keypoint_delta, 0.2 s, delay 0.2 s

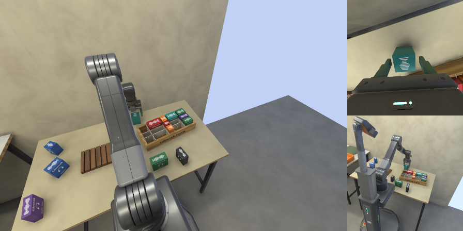R -275 699 718, 0 100 0, 97 0 23, 77. Base. Camera 769, 0 70 72, 100 0 0

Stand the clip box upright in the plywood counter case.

R500500500525499505476499494 B500500500
